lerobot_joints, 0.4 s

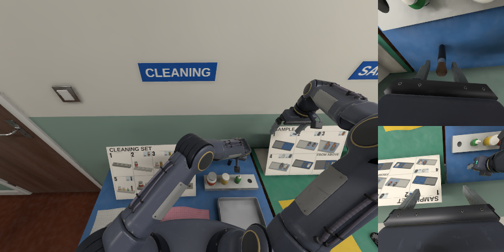R joints 18 22 -7 74 -14 72 -22, 483 -460 323, 8 0 -100, 0 100 0, 110. L joints -49 84 -1 56 -37 42 57, 501 -268 79, 36 -10 -93, 27 96 0, 54. Torso joints 589. Base. Camera 54 -5 805, 70 -2 -71, -2 -100 0
{"right_j1.pos": 18.2, "right_j2.pos": 22.0, "right_j3.pos": -6.8, "right_j4.pos": 73.9, "right_j5.pos": -14.4, "right_j6.pos": 71.7, "right_j7.pos": -22.3, "right_grip.pos": 100, "left_j1.pos": -48.6, "left_j2.pos": 84.0, "left_j3.pos": -1.0, "left_j4.pos": 55.7, "left_j5.pos": -36.6, "left_j6.pos": 42.2, "left_j7.pos": 57.3, "left_grip.pos": 49, "t1.pos": 589.4, "forward.pos": 0.0, "left.pos": 0.0, "turn_left.pos": 0.0}

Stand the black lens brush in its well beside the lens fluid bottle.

{"right_j1.pos": 18.2, "right_j2.pos": 22.0, "right_j3.pos": -6.8, "right_j4.pos": 73.9, "right_j5.pos": -14.4, "right_j6.pos": 71.7, "right_j7.pos": -22.3, "right_grip.pos": 100, "left_j1.pos": -48.5, "left_j2.pos": 87.9, "left_j3.pos": -2.3, "left_j4.pos": 54.6, "left_j5.pos": -37.0, "left_j6.pos": 39.1, "left_j7.pos": 58.8, "left_grip.pos": 49, "t1.pos": 589.5, "forward.pos": 0.1, "left.pos": 0.0, "turn_left.pos": 0.0}
